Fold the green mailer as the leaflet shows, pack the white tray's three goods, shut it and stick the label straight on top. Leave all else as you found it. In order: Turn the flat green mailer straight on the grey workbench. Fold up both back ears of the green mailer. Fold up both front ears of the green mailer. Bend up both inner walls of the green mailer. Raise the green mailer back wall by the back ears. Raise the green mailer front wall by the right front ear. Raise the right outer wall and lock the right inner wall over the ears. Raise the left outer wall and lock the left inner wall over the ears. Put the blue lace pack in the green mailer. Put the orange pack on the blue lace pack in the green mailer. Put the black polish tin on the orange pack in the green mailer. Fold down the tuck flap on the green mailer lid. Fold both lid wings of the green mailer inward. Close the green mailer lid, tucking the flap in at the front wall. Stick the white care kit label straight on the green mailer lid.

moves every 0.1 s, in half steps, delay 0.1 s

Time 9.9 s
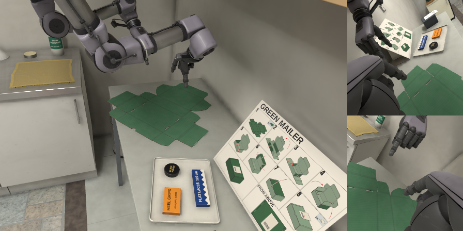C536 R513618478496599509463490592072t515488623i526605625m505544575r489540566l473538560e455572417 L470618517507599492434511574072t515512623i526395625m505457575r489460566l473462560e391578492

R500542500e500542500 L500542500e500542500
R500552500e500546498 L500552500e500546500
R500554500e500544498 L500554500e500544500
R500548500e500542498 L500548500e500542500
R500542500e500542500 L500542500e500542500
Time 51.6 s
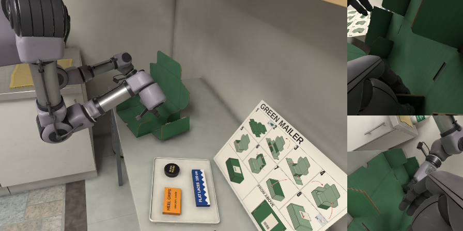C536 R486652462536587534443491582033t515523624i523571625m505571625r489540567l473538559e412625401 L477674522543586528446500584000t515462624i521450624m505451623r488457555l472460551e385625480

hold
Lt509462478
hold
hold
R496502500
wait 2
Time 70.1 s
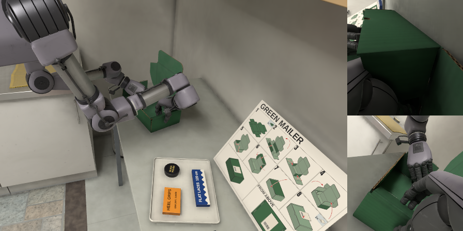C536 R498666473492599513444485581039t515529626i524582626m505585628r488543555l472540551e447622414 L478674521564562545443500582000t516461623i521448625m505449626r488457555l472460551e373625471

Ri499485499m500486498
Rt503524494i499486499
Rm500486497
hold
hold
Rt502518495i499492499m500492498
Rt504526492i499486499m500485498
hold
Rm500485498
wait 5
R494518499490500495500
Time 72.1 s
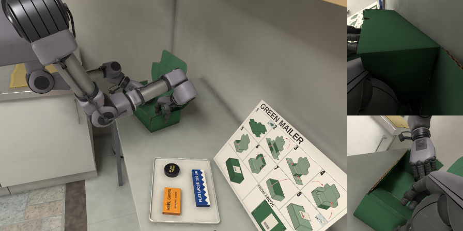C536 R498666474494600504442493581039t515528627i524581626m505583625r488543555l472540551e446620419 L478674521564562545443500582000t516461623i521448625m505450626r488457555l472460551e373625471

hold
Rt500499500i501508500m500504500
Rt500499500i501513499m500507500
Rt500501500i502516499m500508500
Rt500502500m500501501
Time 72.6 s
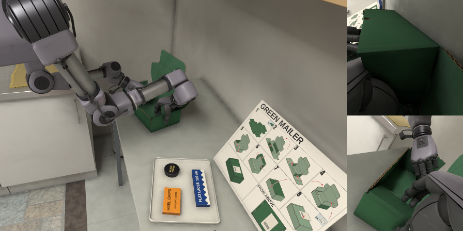C536 R498668474494600503443494582054t515525627i525595625m505592624r488543555l472540551e446620420 L478674521564562545443500582000t516461623i521448625m505449626r488457555l472460551e373626471

Ri500497501m500493502
Ri499494501m500488502
hold
Rt500503500 L498512496
Rm500494500
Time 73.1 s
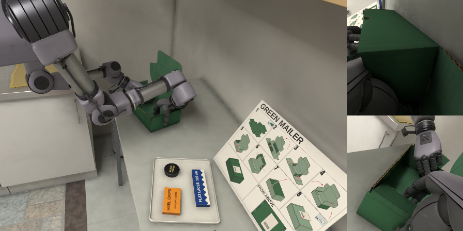C536 R497670474495600501443497582053t515524627i525595626m505590627r488543555l472540551e445620420 L477674521564562545443500582000t516461623i521448625m505449626r488457555l472460551e373625471

hold
R501502494
hold
R501500494500502500500
R501494492512502505500
R501484490523502510500
R501480490529502513500
R503482494529502515500
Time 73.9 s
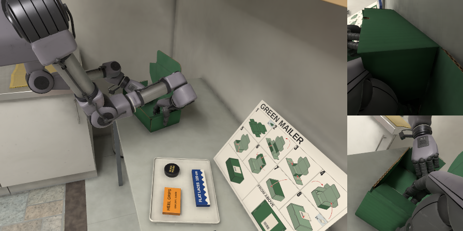C536 R497668474491599510445487582056t515522628i525595626m505592627r488543555l472540551e447622414 L477674521564562545443500582000t516461623i521448625m505449626r488457555l472460551e373625471

R502486496527502516500
R500488498525502516500t501510499i500497500
R500492500
R498496500508500505500i500498500m500494500
Rt501514499
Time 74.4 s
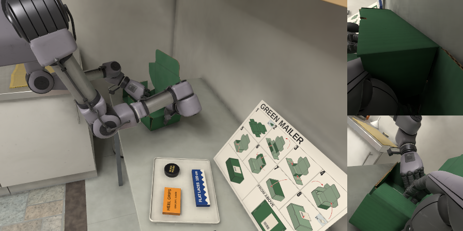C536 R497665474481594527448467579062t515516628i525595625m505592627r488543555l472540551e450622407 L478674521564562545443500582000t516461623i521448625m505450626r488457555l472460551e373625471

hold
R498500502504500502500
R500500498513500509500 Lt504482493m500506497
R503500492525500516500 L498510498502502498500
R505498488532500521500 L498510496502502496500
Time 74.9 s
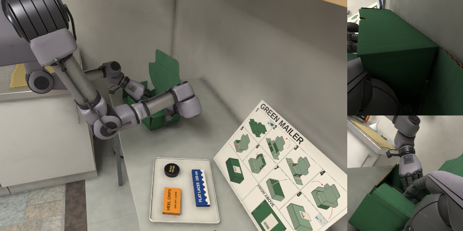C536 R497664473478592533449460576063t515516628i525595625m505592628r488543555l472540551e453622403 L478674521564562545443500582000t516461623i521448625m505450626r488457555l472460551e373625471

R505496488534500521500
R505498490530500521500 L498510498500502496500
R503500490528500519500 L498510498502502496500
R500506496
R498510500
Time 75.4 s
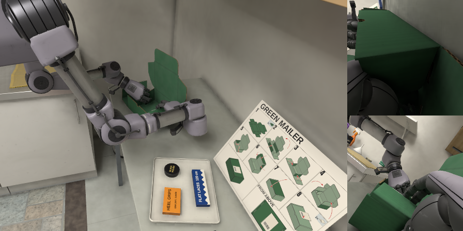C536 R499663471464576554458435563062t515516628i525595625m505591628r488543555l472540551e461620396 L478674521566560545444500583000t517461623i521447625m505450626r488457555l472460551e373626471

R493512505500500500500
R493512505496500498500
R493512507494500497500
R491512507494500497500m500494500
R491510507492500495500i500498500m500493500
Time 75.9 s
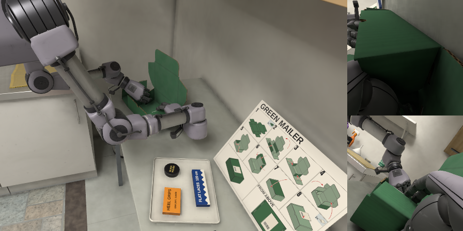C536 R499666471465578552457437565060t515517628i525595625m505589628r488543555l472540551e460620398 L478674521566560545444499583000t517461623i521447625m505450626r488457555l472460551e373626471

R493508507491500493500
R493506507491500493500
R493506507492500495500
R493504507490500495500
R493504509491500493500
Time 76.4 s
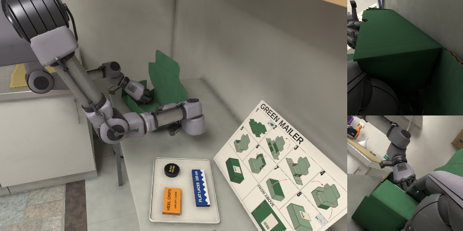C536 R498668472469584546454445570057t515518628i525594625m505585628r488543555l472540551e457621400 L478674521566560545444499583000t517461623i521447625m505450626r488457555l472460551e373626471

R493504509491500493500 Lt501483493
R491504507490500495500
R493504507494500495500
hold
hold
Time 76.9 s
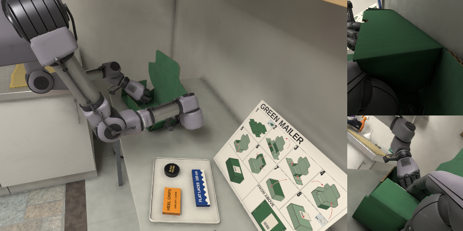C536 R498669473474588540451453573056t515518628i525594625m505585628r488543555l472540551e455622402 L478674521566560545444499583000t516461623i521447625m505450626r488457555l472460551e373626471

R499504492507500507500
R506504480515500511500
R511504471519500514500
R515502469521500514500t501510499m500496500
R517498469521500514500i500496501
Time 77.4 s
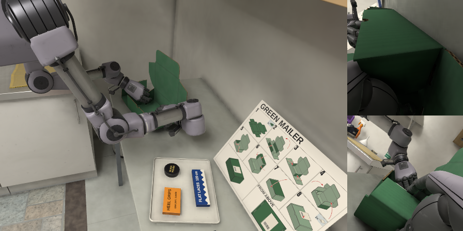C536 R498669469467581548455442568054t515522628i525596625m505586628r488543555l472540551e460620397 L477674521566560545444499583000t516460623i521447625m505450626r488457555l472460551e373626471

R519498468521500512500t500506500
R517500465519500512500i500495501m500495500
R517500469517500512500t499504500
R512500477511500509500
hold
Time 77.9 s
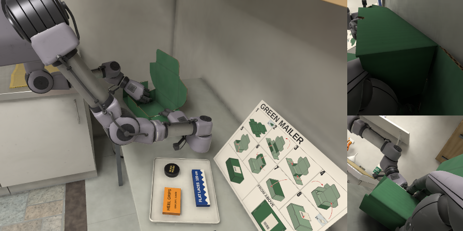C536 R502668463459567562463426556053t515523628i525596625m505587628r488543555l472540551e469616395 L478674521566561545444499583000t516461623i521448625m505449626r488457555l472460551e373625471

hold
hold
Rt498492499i500499501m500508500
Rt499493497i502516495m500517499
Ri502516495m500518499
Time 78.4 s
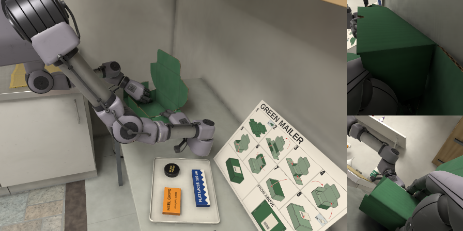C536 R503668462459566563464425556064t514518627i525601624m505595628r488543555l472540551e469616394 L478674521565561545444499583000t516461623i521448625m505449626r488457555l472460551e373625471

Rt500497498i502516494m500518497
Ri502516492m500517496
Ri502515492m500517495
Ri501513492m500515495
Ri501509493m500512495
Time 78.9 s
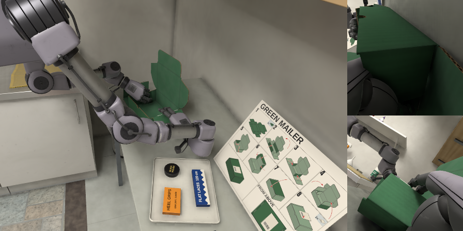C536 R503668462459566562464425556093t514516625i528627613m505621623r488543555l472540551e470616394 L478674521565561545444499583000t515461623i521448625m505448626r488457555l472460551e373625471

Ri501506495m500509496
Ri501506495m500507497
Ri501506495m500505498 Lt503483493i499508497m500508496
Rm500504499
Ri500501499m500504498
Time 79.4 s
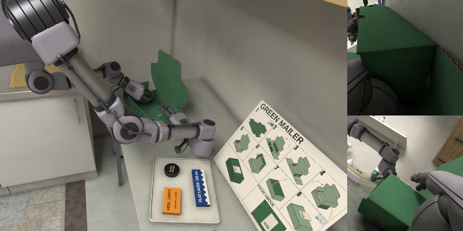C536 R503668462459567562463425556096t514516625i529636605m505635617r488543555l472540551e470616394 L478674521565561545444499583000t516461623i521448625m505449626r488457555l472460551e373625471

Ri500499501m500505498
R498500502i500498501m500505497
Ri500499501
Ri500499501
R498502502
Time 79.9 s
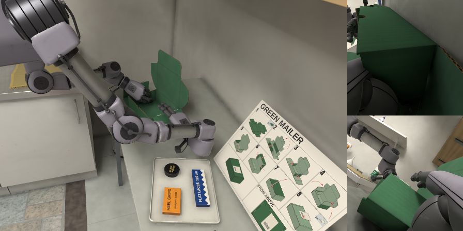C536 R503668462459567562463425556096t514516625i529635606m505641614r488543555l472540551e469616394 L478674521565561545444499583000t516461623i521448625m505449626r488457555l472460551e373625471

Ri500499500
Ri500500499
Ri500500499
Rt502512500
hold
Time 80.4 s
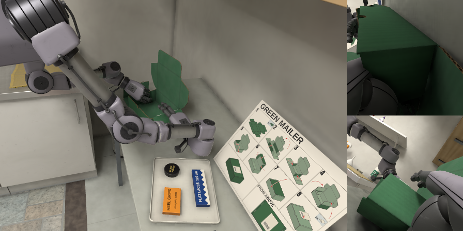C536 R503668463459567562463425556096t514516625i529634606m505641614r488543555l472540551e470616395 L478674521565561545444499583000t516461623i521448625m505449626r488457555l472460551e373625471

hold
Rt501505499
Rt501505499
Rt501503500
Rt500501501
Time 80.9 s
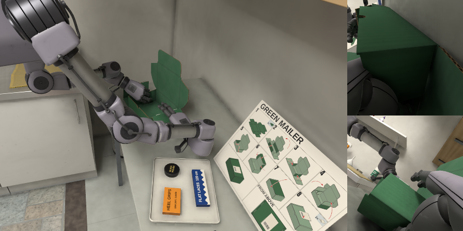C536 R503668463459567562463425556095t516527625i529634606m505641614r488543555l472540551e470616395 L478674521565561545444499583000t516461623i521448625m505449626r488457555l472460551e373625471

Rt500498501
Rt499496501
hold
Rt500501499
Rt501503499
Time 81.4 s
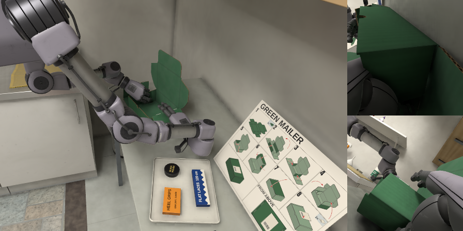C536 R503668463459567562463425556096t515526625i529634606m505641614r488543555l472540551e470616395 L478674521565561545444499583000t516461623i521448625m505449626r488457555l472460551e373625471

Rt501503499
R503498494500502500500
R507494485500508500500t500502499
R510490479500510500500 Lm500509495
R508486483500510500500
R502482496498506498500m500501499
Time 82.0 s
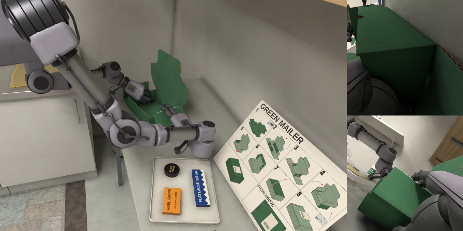C536 R505666459463567564467426558094t516528624i529634606m505641614r488543555l472540551e467617389 L478674521565561545444499583000t516461623i521448625m505449626r488457555l472460551e373625471

R493480507496502498500t500499500
R486480519496498498500m500501498
R482484524494494497500
R479486530492492497500
R479490530492492495500t500500501
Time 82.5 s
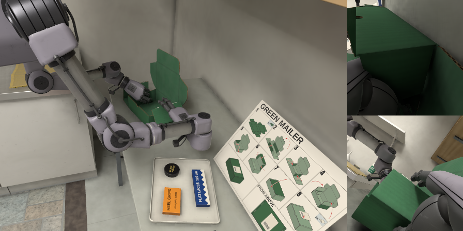C536 R502661464463571560463430561096t516527624i529634606m505642612r488543555l472540551e463619390 L478674521566561545444499583000t516461623i521448625m505449626r488457555l472460551e373625471

R479494528494494495500t500500501
R480496526494496495500t500502501
R482498526494498497500t500501501
R482502524494500497500t500500501
R484502521496500498500
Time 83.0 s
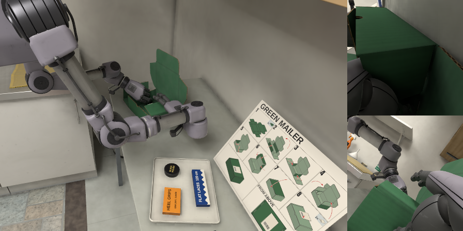C536 R497660471464576555459435563096t515524626i529634606m505642612r488543555l472540551e459621395 L478674521566561545444499583000t516461623i521448625m505449626r488457555l472460551e373625471

Rt500501500
Rt501503499
R498502502500500500500t501506497 L498510498
Rt502509496
Rt502511495
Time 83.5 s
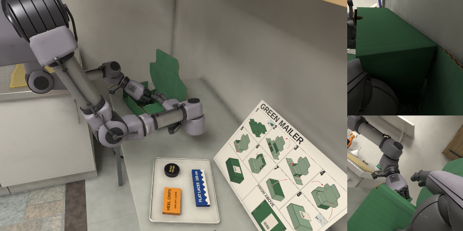C536 R496661472465577554458436564096t515524625i529634606m505642612r488543555l472540551e458621396 L478674521566561545444499583000t516461623i521448625m505450625r488457555l472460551e373626471

R498500500t502512496
Rt502509499
Rt502510500
Rt502510500i500498503m500499501 Lm500507496
Rt499495502i499495505m500485509
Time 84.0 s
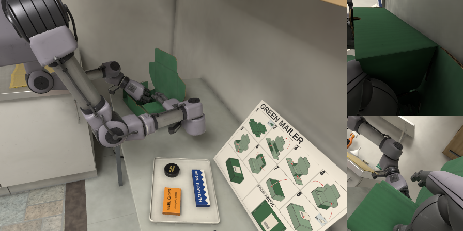C536 R497661471465577553458436564090t517533624i529634607m505641613r488543555l472540551e458621396 L478674521566560544444500583000t516461623i521448625m505450625r488457555l472460551e373626471

Rt499492501i499491507m500484510
Rt499493500i498485510m500484509
Rt500501500i498485509m500483507
Rt500503500i498484507m500483506
Rt500504501i498484506m500482505
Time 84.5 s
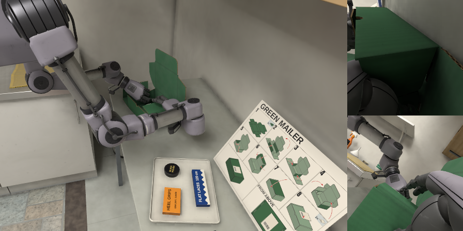C536 R496661472464576554458436564075t516524625i527613620m505614626r488543555l472540551e458621396 L478674521566561545444499583000t516461623i521448625m505450625r488457555l472460551e373626471

Rt500505501i498484505m500482503
Rt500506501i498483504m500486502
Rt500505500i498485502m500490500
Rt501506498i499489501m500492499
Rt501508495i499492500m500494499
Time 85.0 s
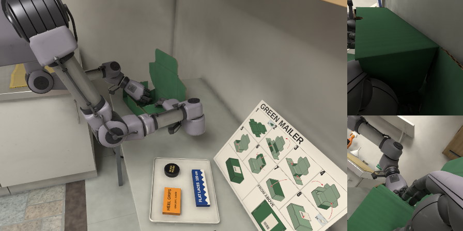C536 R496661472464577554458436564051t516526626i524590626m505593629r488543555l472540551e458621396 L478674521566561545444499583000t516461623i521448625m505450625r488457555l472460551e373626471

Rt501504495i499490499m500495498
Rt500501495i499490499m500496498
Rt501502497i499491499m500496498
Rt500504499i500496500
Rt501507500i500502501m500499499
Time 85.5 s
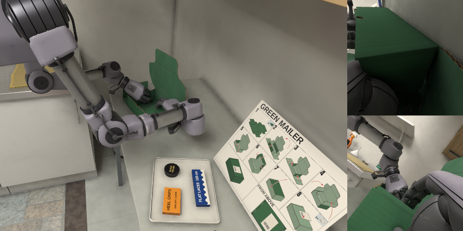C536 R496661472464576554458435564041t516527621i523580625m505586626r488543555l472540551e458621396 L478674521566561545444499583000t516461623i521448625m505450625r488457555l472460551e373626471

Ri501506501
R496502500492502495500
R494504501481502488500i501505500
R492506503473502484500i500504499
R494506503472504481500
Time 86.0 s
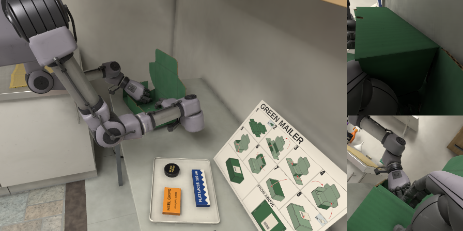C536 R496661472471584545455446571042t516530622i524588625m505586625r488543555l472540551e454622397 L478674521566561545444499583000t516461623i521448625m505450625r488457555l472460551e373626471

R492508503470504481500i500499500m500499500
R491508505470502481500i500497501m500498500
R491510507470500481500
R493512507470500481500m500498500
R493516509473500484500
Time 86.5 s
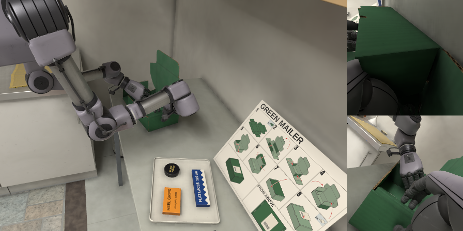C536 R496664472487597522449475582040t516530622i524586626m505585625r488543555l472540551e446623408 L478674521566561545444499583000t516461623i521448625m505449625r488457555l472460551e373625471

R493520507481500488500
R494516503489500493500
R496508502494500497500
hold
hold
